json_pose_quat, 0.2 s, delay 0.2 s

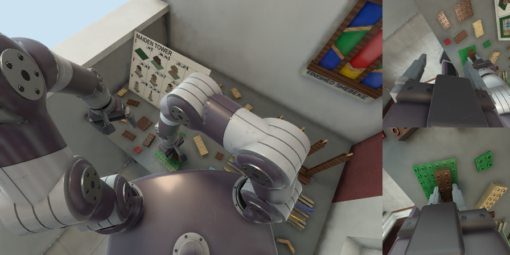R 287 59 29, -1 0 -100, 67 -74 -1, 30. L 323 233 223, 0 -1 -100, 17 -98 1, 94. Base. Camera 3 -4 785, 47 -3 -88, -6 -100 0
{"right": {"position": [0.287, 0.059, 0.029], "rotation": [0.002, -0.933, -0.359, 0.004], "gripper": 0.030}, "left": {"position": [0.323, 0.233, 0.223], "rotation": [0.003, 0.996, 0.087, 0.000], "gripper": 0.094}, "base": [0.000, 0.000, 0.000]}

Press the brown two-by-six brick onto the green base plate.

{"right": {"position": [0.285, 0.058, 0.015], "rotation": [0.001, -0.932, -0.362, -0.012], "gripper": 0.000}, "left": {"position": [0.324, 0.234, 0.223], "rotation": [0.003, 0.996, 0.087, -0.001]}}
